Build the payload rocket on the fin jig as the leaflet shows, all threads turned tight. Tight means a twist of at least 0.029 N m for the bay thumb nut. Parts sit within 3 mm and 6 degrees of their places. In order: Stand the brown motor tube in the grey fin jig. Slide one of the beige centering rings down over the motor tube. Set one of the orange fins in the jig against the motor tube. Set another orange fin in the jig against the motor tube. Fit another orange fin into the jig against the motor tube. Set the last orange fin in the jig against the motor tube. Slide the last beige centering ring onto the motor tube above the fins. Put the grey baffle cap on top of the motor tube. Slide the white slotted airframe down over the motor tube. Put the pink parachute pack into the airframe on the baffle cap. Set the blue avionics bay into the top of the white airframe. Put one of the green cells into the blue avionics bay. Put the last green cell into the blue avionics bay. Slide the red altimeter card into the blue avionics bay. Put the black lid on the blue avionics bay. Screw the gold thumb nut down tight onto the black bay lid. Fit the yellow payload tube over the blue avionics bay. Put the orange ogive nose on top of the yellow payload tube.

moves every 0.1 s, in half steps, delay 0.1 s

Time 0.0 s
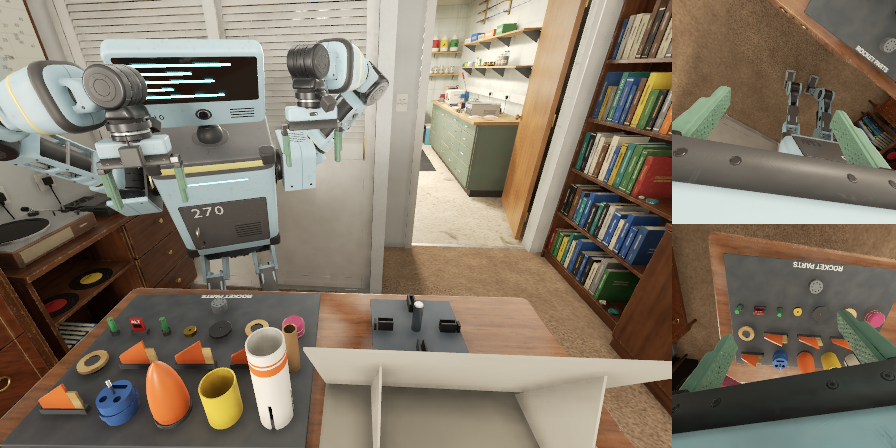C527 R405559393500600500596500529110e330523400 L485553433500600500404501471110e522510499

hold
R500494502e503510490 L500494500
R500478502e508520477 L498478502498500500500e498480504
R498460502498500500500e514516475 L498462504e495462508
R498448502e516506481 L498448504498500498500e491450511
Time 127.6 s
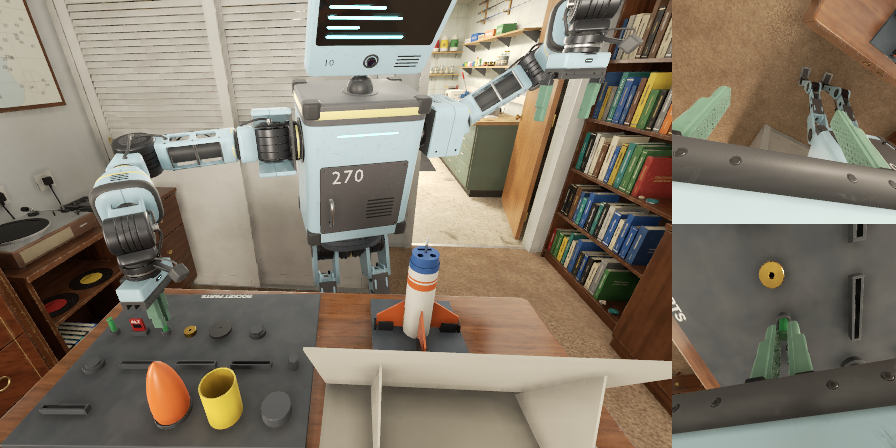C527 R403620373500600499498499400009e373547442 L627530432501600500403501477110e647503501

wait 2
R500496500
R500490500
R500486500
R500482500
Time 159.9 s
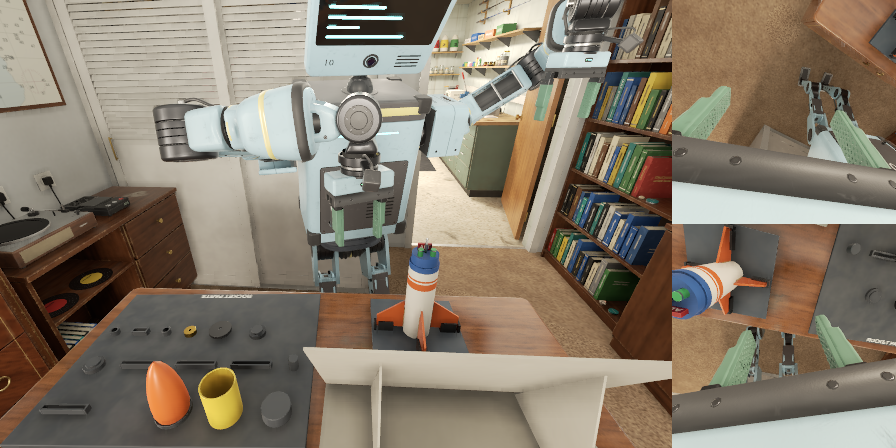C527 R502575374500600500410500456066e426527390 L627530432501600500403501477110e647503501

R387546497500460500500
R388548499500458500500
R387548497500458502500
R389548497500460502500
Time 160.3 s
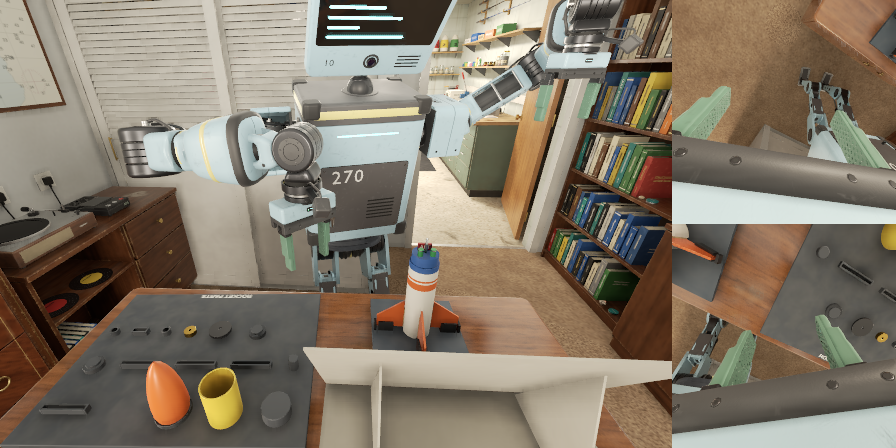C527 R477585374500600500428500431066e405536399 L627530432501600500403501477110e647503501

R389548497500460500500
R389548497500460500500e424522571
R389552497500462500500
R394558499500464502500
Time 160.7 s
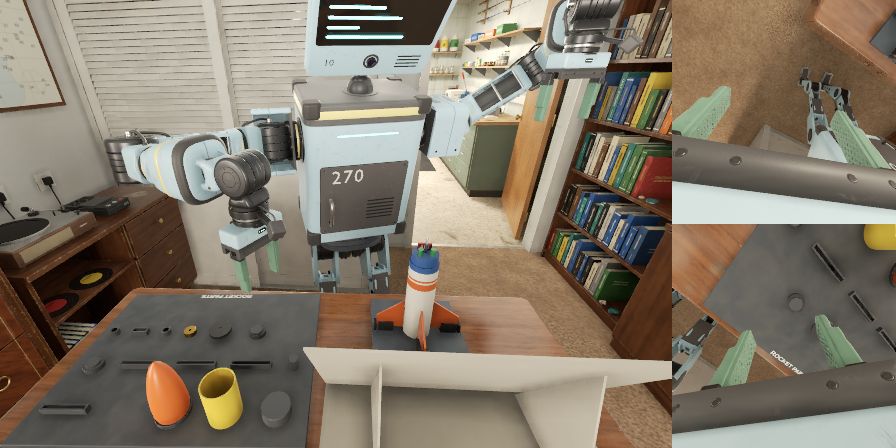C527 R454596373501600500451500413066e388541414 L627529432501600500403501477110e647502501

R404572500500466502500
R417580497500466500500
R440582499500468500500
R462578499500474500500
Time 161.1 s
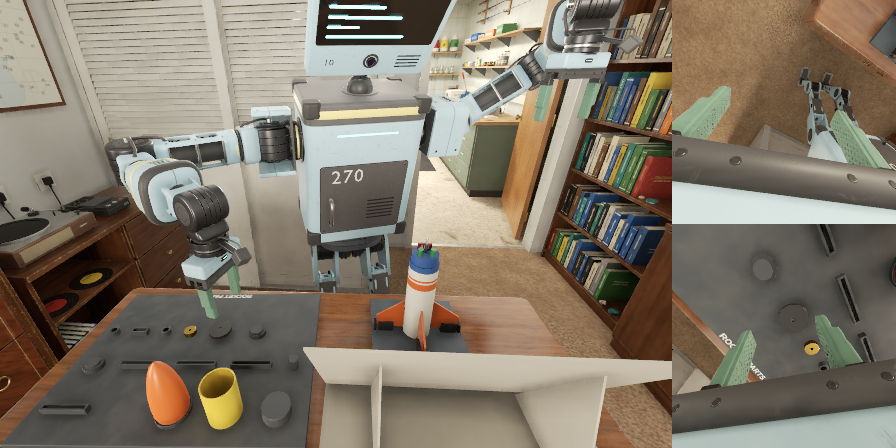C527 R436612373500600500474500404066e380547425 L627530432501600500403501477110e647502501

R484560499500484500500
R494540501500492500500
R500520500
hold
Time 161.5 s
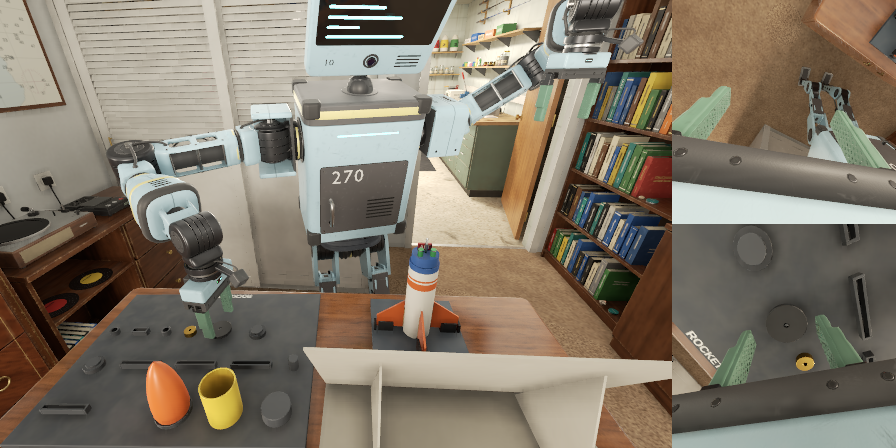C527 R433621373500600501482501402066e380548426 L627530432501600500403501477110e647502501

hold
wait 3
R500498500
hold
R500498500
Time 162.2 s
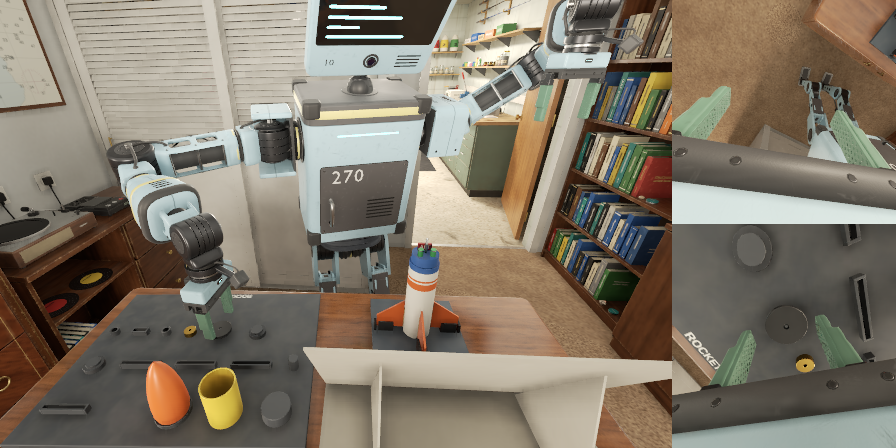C527 R434622373500600500481500402066e380549425 L627530432501600500403501477110e647502501

hold
hold
R500514498498500502500
R498526498
R498528498
